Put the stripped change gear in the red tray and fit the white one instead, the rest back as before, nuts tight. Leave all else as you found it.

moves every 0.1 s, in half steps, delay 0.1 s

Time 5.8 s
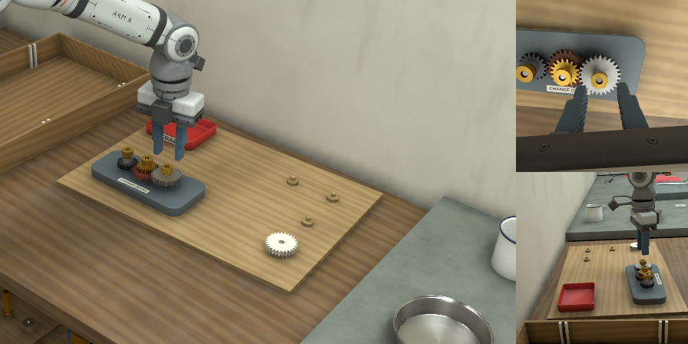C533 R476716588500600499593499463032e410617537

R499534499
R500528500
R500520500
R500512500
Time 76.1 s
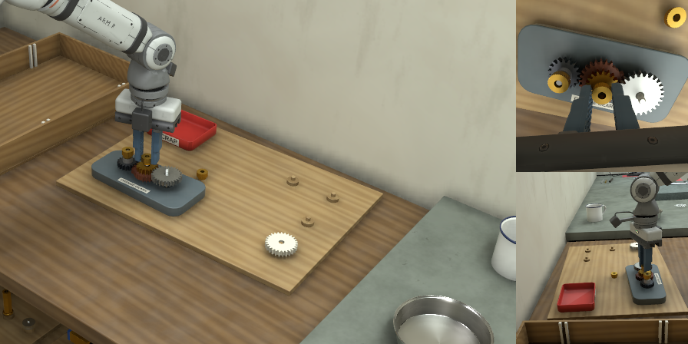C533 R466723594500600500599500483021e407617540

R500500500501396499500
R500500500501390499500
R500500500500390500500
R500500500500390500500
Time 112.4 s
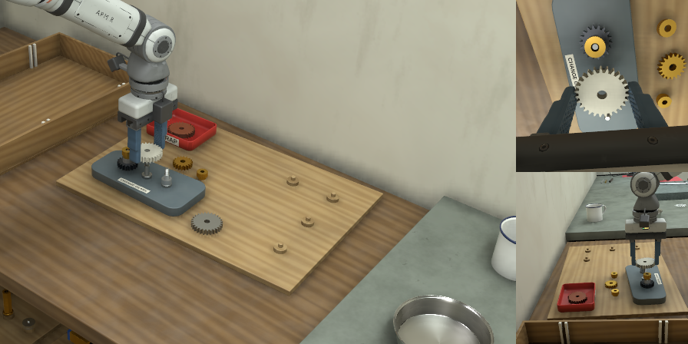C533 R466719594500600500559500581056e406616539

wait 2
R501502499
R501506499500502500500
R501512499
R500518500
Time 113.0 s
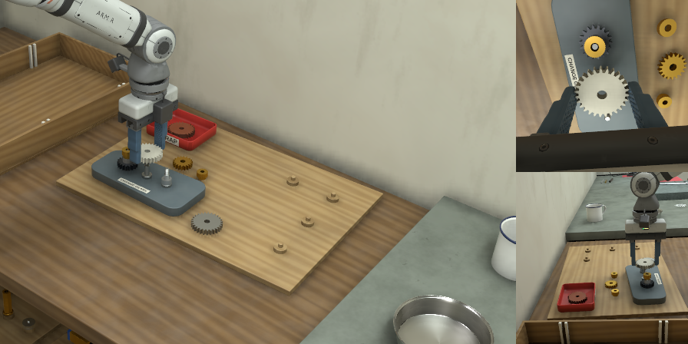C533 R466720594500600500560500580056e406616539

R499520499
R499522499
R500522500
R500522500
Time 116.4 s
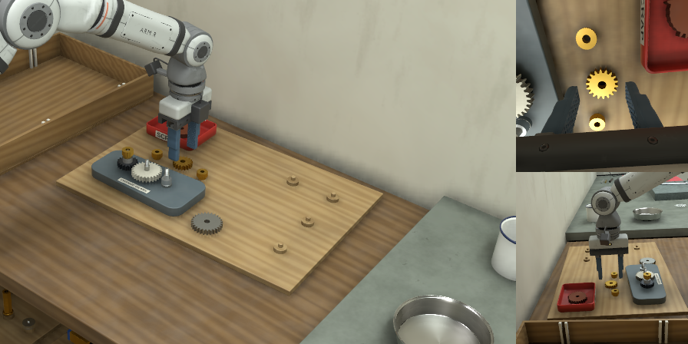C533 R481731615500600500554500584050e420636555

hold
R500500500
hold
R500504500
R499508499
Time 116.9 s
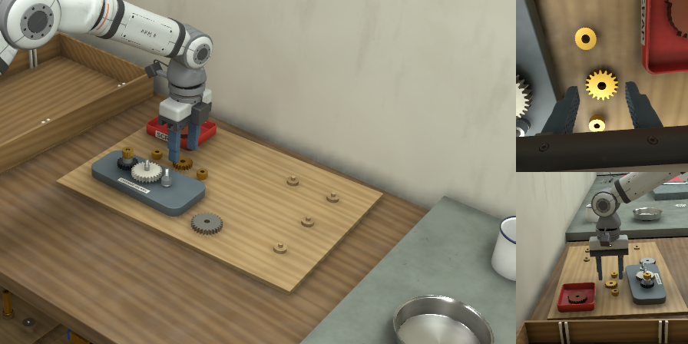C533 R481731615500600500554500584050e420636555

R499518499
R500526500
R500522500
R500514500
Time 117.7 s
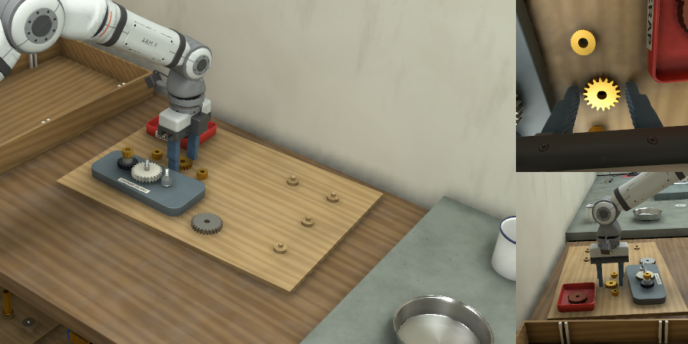C533 R481737615500600500554500584050e421638556

R500500500500500500500
hold
hold
hold
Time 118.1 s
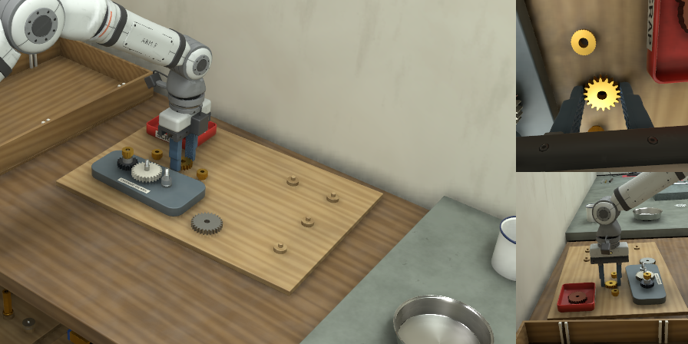C533 R481737615500600500554500584039e421638556

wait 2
R499494499
R499488499
R500472500
R500456500
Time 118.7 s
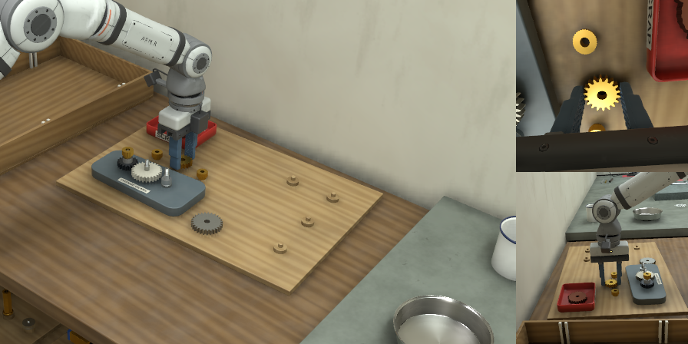C533 R481735615500600500554500584038e421638556

R499442499
R496436493
R486446480
R472460463
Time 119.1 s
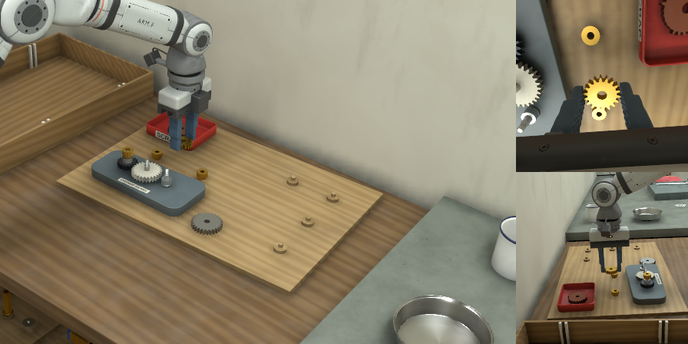C533 R480722613500600500554500584038e417631552

R457476444
R447490431
R447496431
R454498441
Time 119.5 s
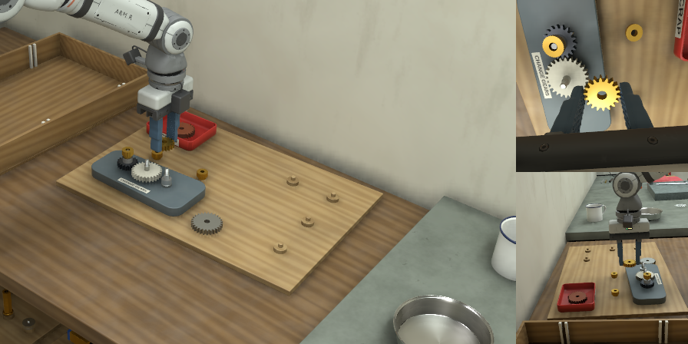C533 R471719601500600500554500584038e411622545

R470500463
R485500481
hold
hold
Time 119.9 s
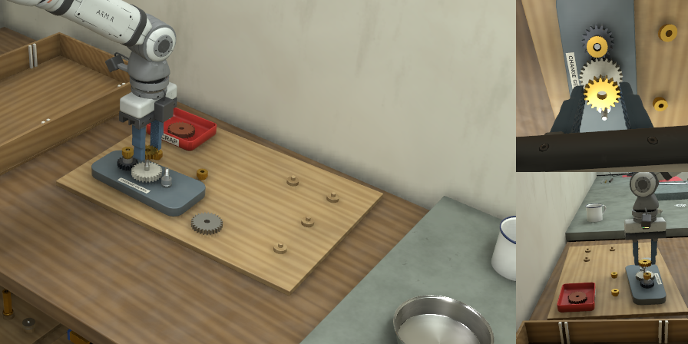C533 R466719594500600500554500584038e406616539

hold
R500502500
R499506499
R499512499
R500516500
R500520500
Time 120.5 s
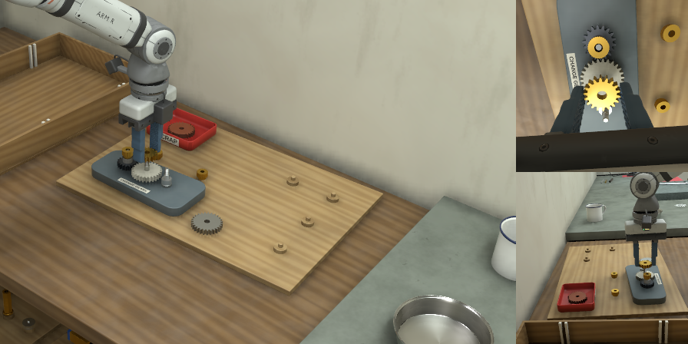C533 R465721594500600500554500584038e406616539

R500522500
R500522500
R500518500
R501514499
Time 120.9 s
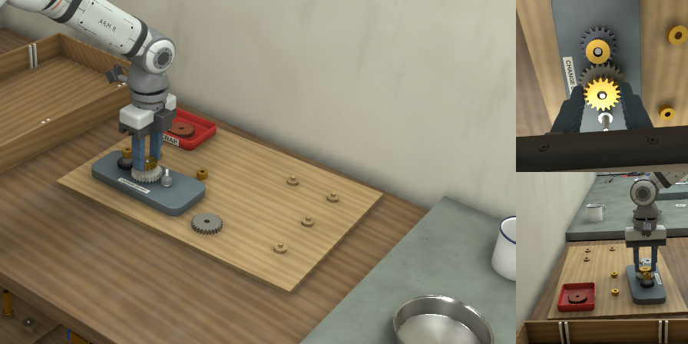C533 R466725594500600500554500584038e408618541

R500508500
hold
hold
R499500499500500500512
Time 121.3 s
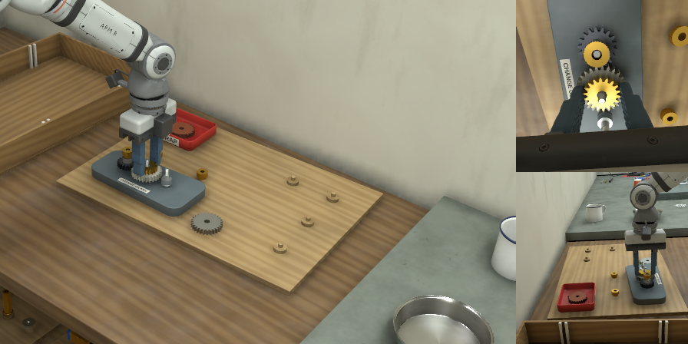C533 R466727594500600500554500584038e408618541

hold
hold
hold
hold
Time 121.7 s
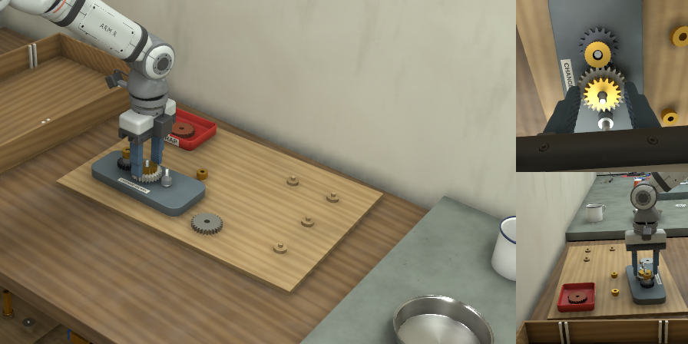C533 R466727594500600500554500584050e408618541

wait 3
R500494500
R500486500
R500472500
R500462500
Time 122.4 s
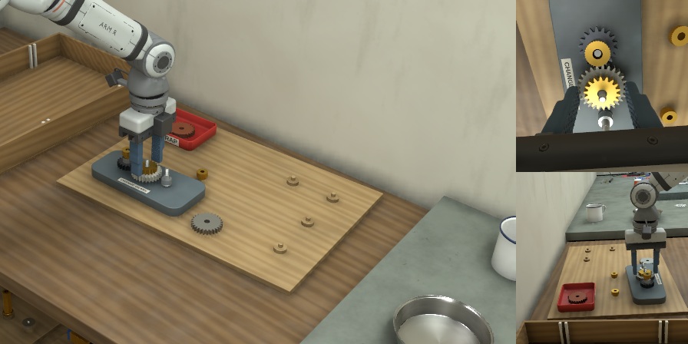C533 R466726594500600500554500584050e408618541

R501468499
R503482497500500500518
R511494492
R522498479
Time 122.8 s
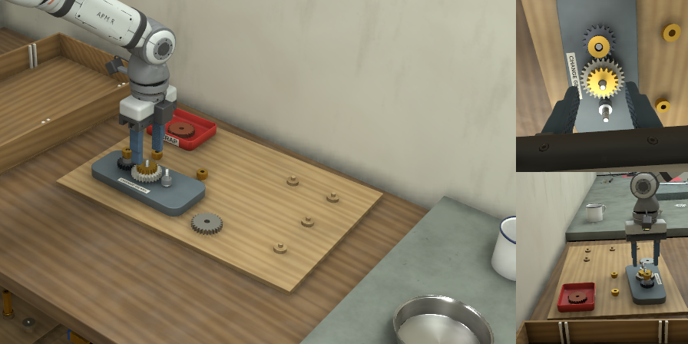C533 R466720594500600500554500584057e406616539

R539500462
R553500449
R563502439
R568504435
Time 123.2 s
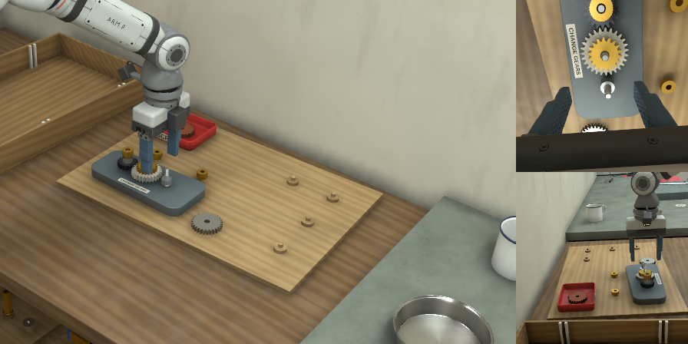C533 R475720585500600500554500584068e411617535

R570516435
R569530436
R559542446
R545546457
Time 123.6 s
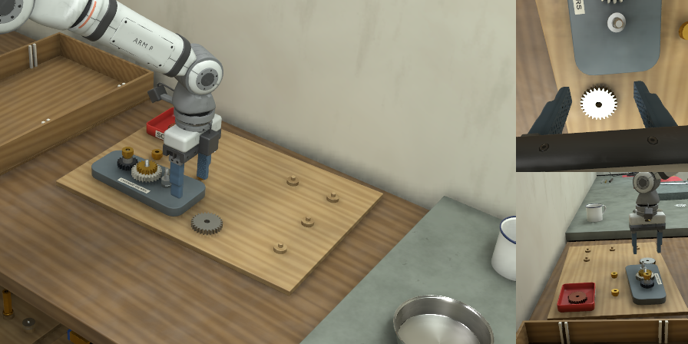C533 R489723573499600500554500584068e418620532

R527534474
R514520486
hold
hold
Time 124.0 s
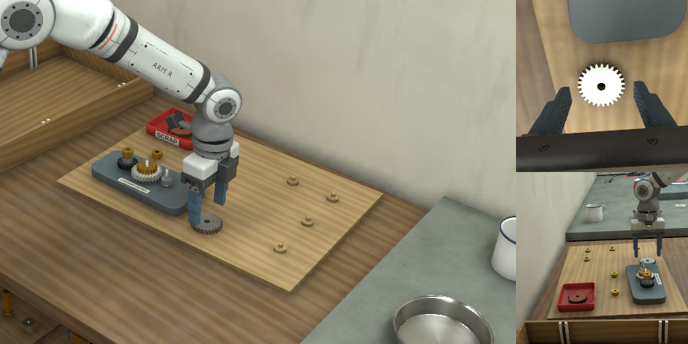C533 R496731566500600500554500584068e424624530

hold
R499504499500508500500
R499510499500512500500
R500520497500508500500
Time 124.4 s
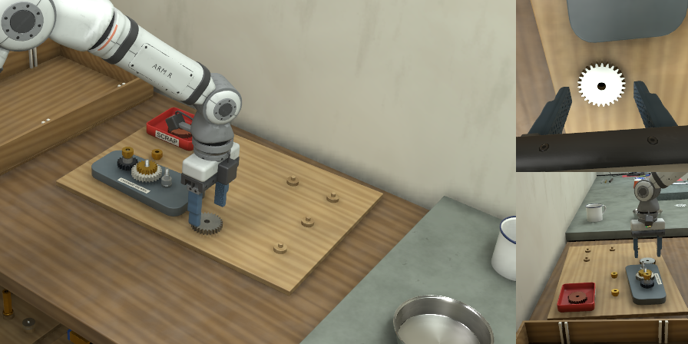C533 R496731566500600500556500583068e425625530

R500526500
R500522500
R500512500
R500506500
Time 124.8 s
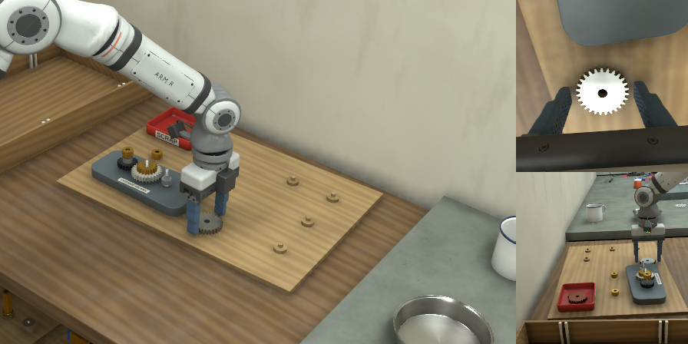C533 R496736566500600500559501581068e426626531

R500502500
hold
R500498500500500500478
hold
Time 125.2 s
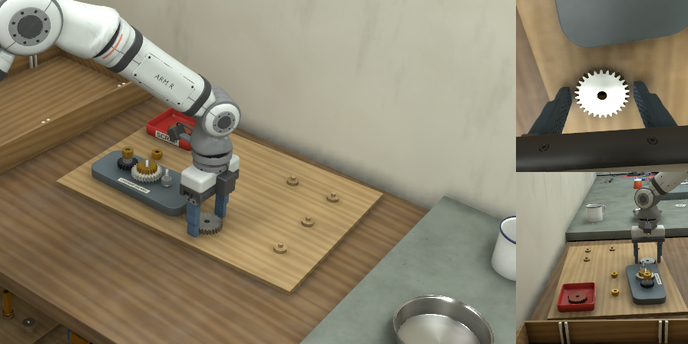C533 R496737566500600500558500581068e427627531

hold
hold
hold
hold
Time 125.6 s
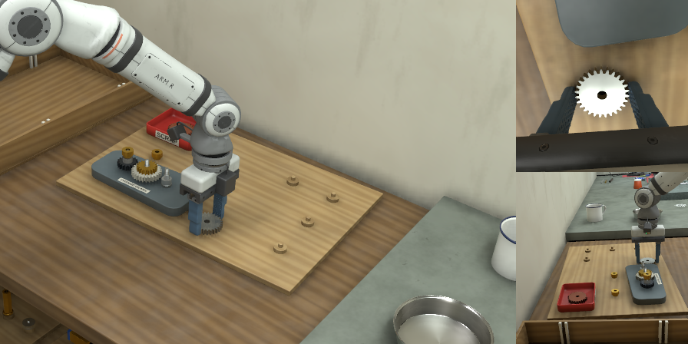C533 R496737566500600500558500581057e427627531

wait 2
R500496500
R500488500
R496470504
R488454511
R474440528
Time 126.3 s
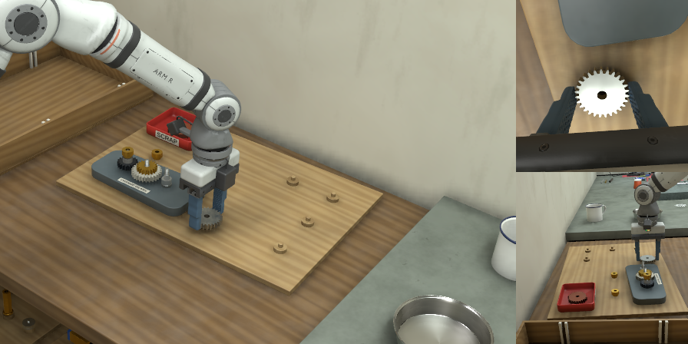C533 R495733567500600500559500581057e425625531

R458436546
R442446561
R435460571
R439478567
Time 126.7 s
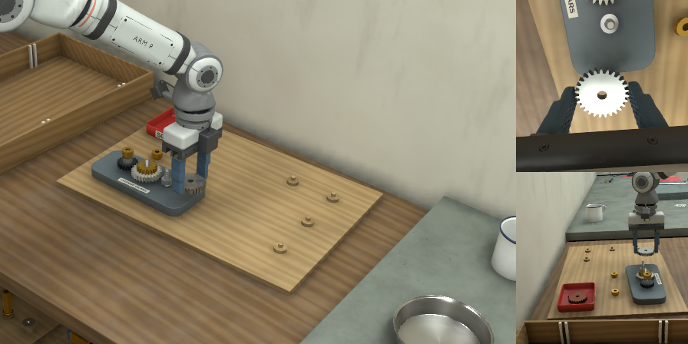C533 R485721577500600500559500581057e417620533

R450492554
R467498535
R484498518
R494498506
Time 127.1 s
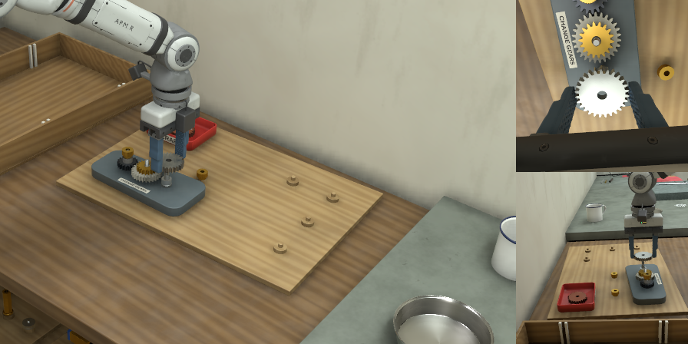C533 R476719588500600499559500581057e411618537

hold
hold
R500502500500502500500
R500504500
R500510500
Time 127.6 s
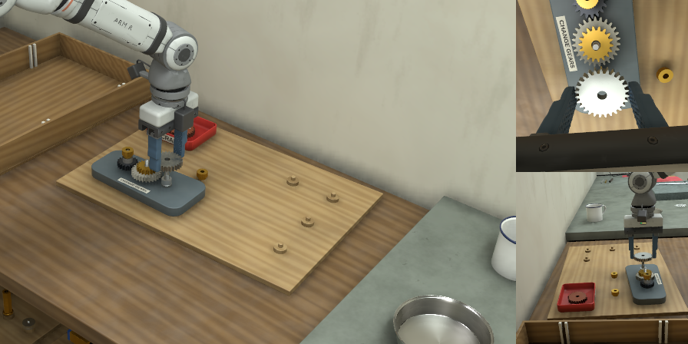C533 R475719588500600500559500581057e411618537

R501516499
R500520497
R499522499
R500520500
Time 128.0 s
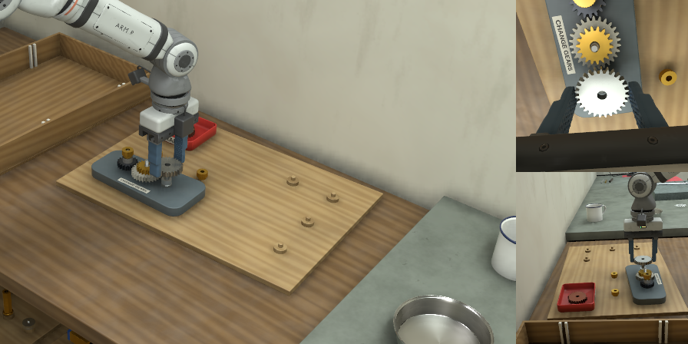C533 R476723588500600500559500581057e412619538

R500518500
R499514499
R499508499
hold
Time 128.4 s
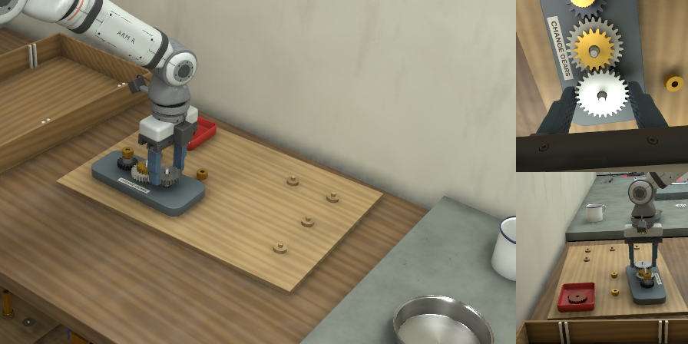C533 R475727588500600500559500581057e413620539

hold
hold
R500500500500500500512
hold
hold
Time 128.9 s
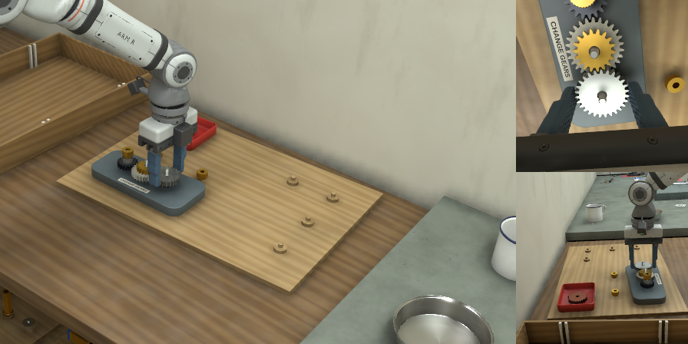C533 R475727588500600500559500581059e413620539

hold
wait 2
R500492500
R500484500
R500472500
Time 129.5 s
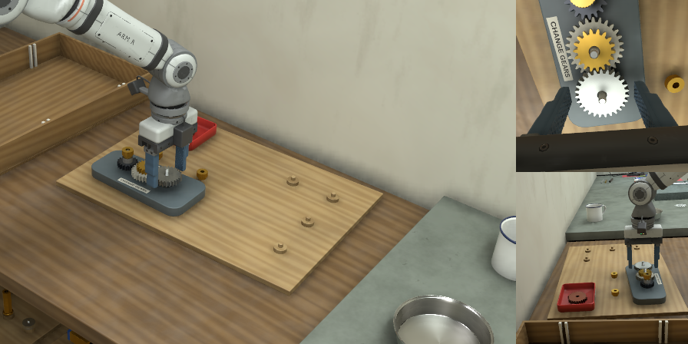C533 R475727588500600500559500581069e413620539

R500466500500500500464
R499474501500494500500
R498488507500484500500
R495496524500462500500
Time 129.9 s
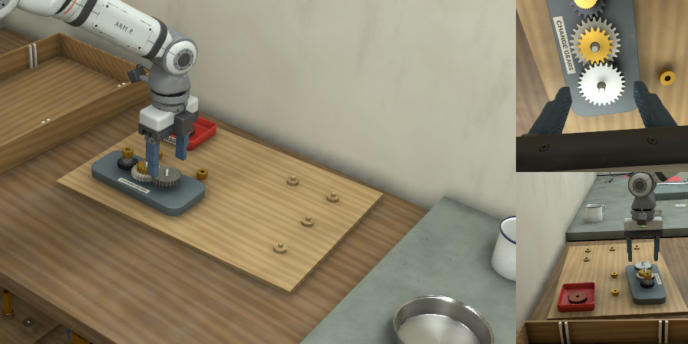C533 R475721588500600500556500583059e411618538

R491500542500438500500
R486500563500416500500
R482500582501404499500
R479508590500400500500
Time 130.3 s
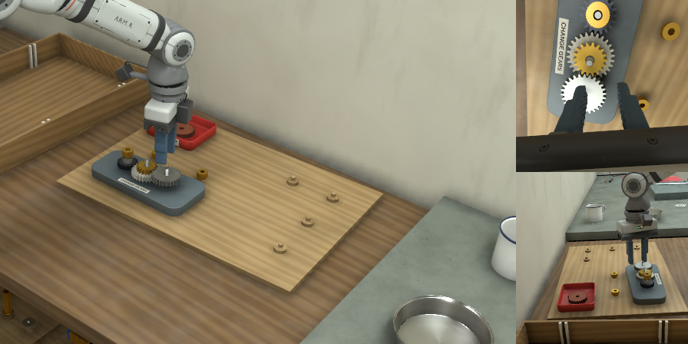C533 R473720599500600500509500600033e411622544

R480516589500400500500
R483532575501408501500
R488542556503420500500
R491536534501444499500
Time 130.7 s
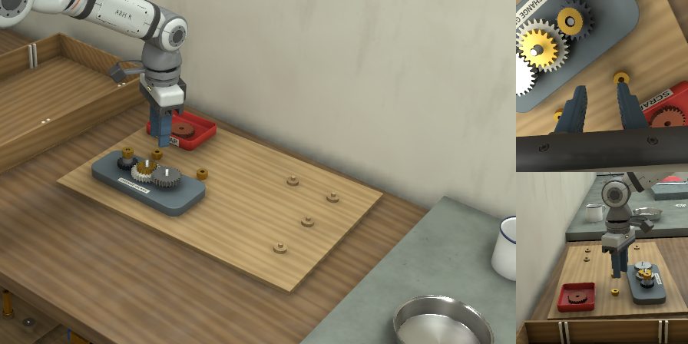C533 R469724615500600499448500585033e412628553

R495522515500470500500
R499508504500488500500
hold
hold
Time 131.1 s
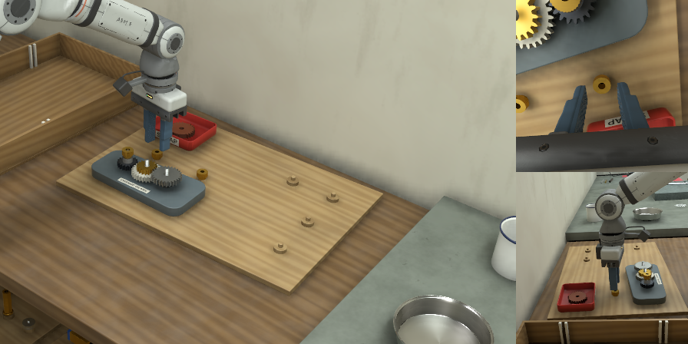C533 R468730620500600499426500567033e413632557

hold
R500500500
R500502500
R500506500
R499516499
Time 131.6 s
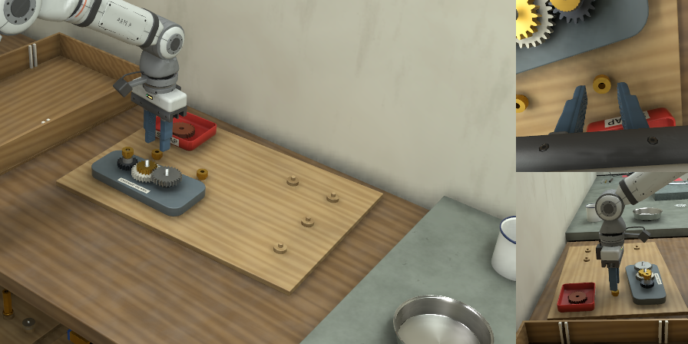C533 R468730620500600500426500567033e413632557

R499526499
R500526500
R500520500
R500510500
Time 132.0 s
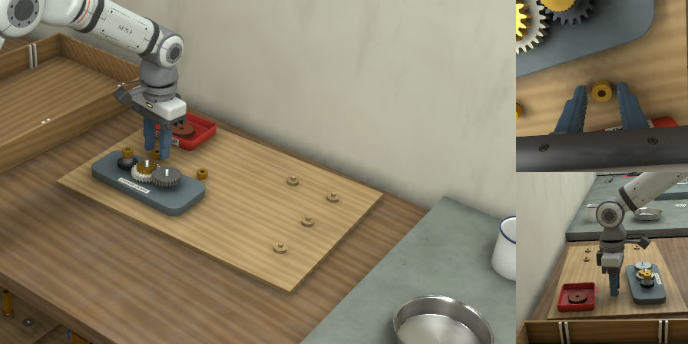C533 R468735620500600500426500567033e414633558

hold
hold
R500500497500500500477
hold
R500500500
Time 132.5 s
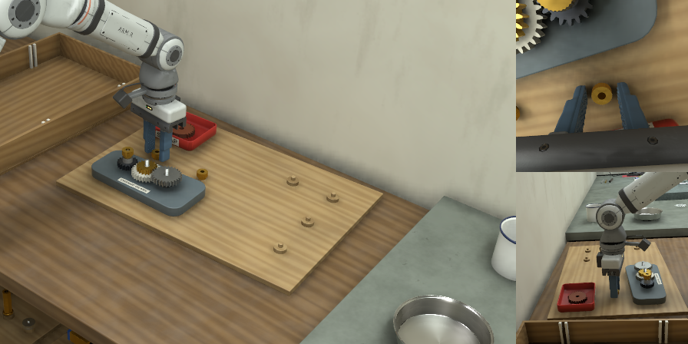C533 R468736620500600500426500567030e414634558

hold
hold
hold
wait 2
R500496500500494500500
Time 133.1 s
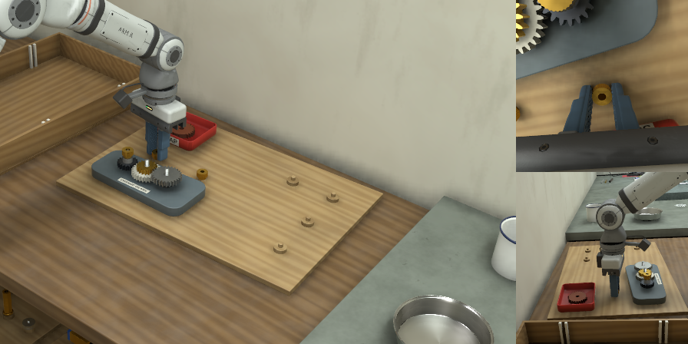C533 R468736620500600500426500567021e414634558

R500488500500482500500
R500472497500458500500
R500456492500434500500
R498442474501416501500
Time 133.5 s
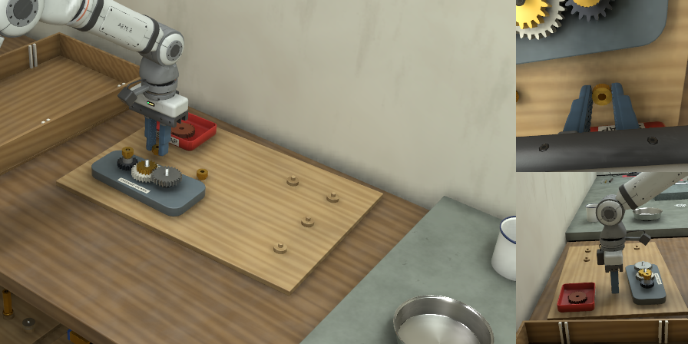C533 R468732620500600499413500549021e414633557

R494436453501404501500
R491446428501398499500
R492460414501398499500
R493478415500408500500
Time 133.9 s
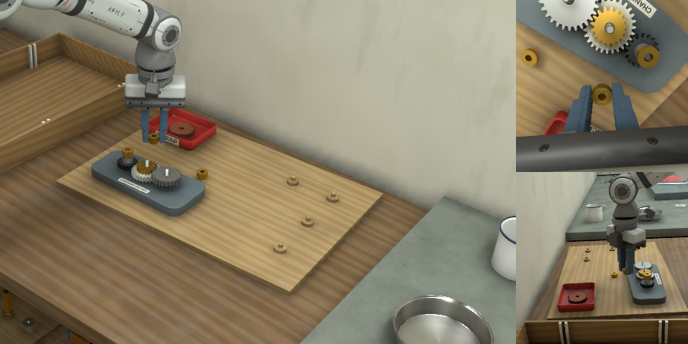C533 R467720608500600501402500479021e409623549

R494490428499422499500
R494498453499448499500
R498498477500472500500
R499500493
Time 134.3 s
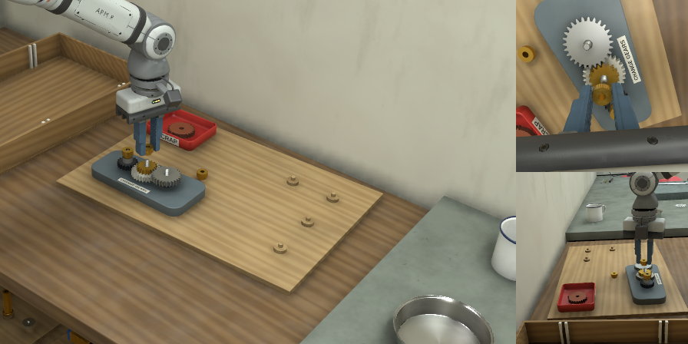C533 R466718595500600500423501436021e406616539

hold
hold
hold
R501500499500494500500
R501502499500484500500
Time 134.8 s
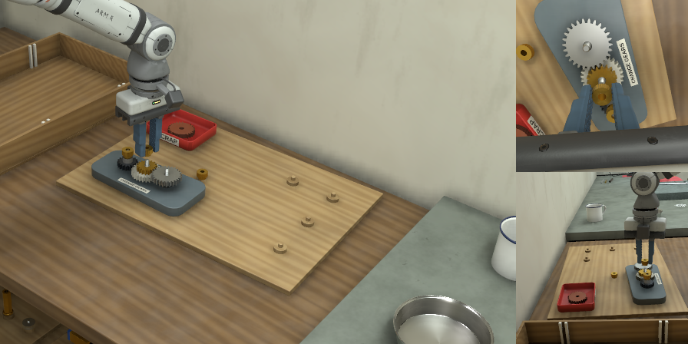C533 R466718594500600500425500434021e405615538

R501506499500462500500
R500510500500438500500
R500512500500416500500
R500514500500404500500
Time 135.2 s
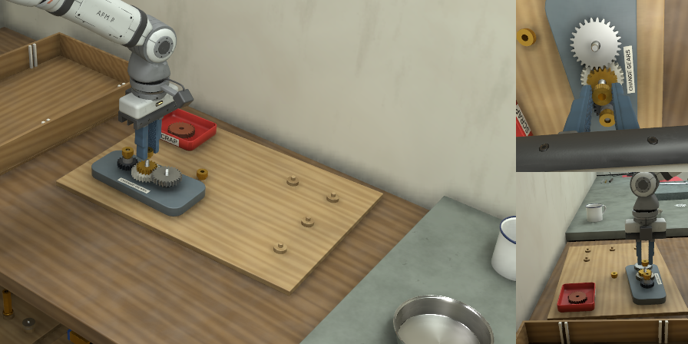C533 R466720594500600500446500416021e406616539

R500514500501410499500
R500510500501424499500
R499506499500450500500
R499502499500476500500
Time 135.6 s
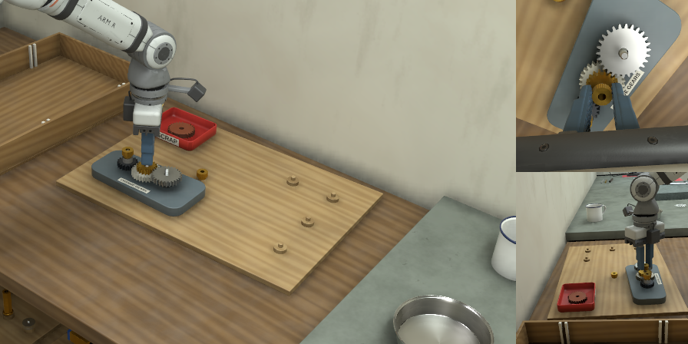C533 R466722594500600500509500400021e407617540

R500502497500490500500
hold
hold
R500502497500536500500
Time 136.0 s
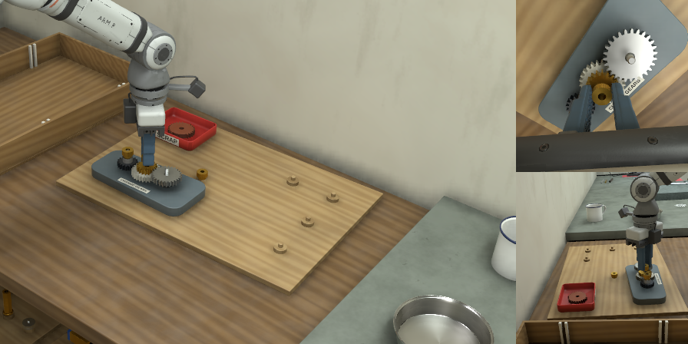C533 R466723594500600500520500402021e407617540

R500502497500572500500
R500502497499596501500
R500502497499606501500
R500502497499612501500
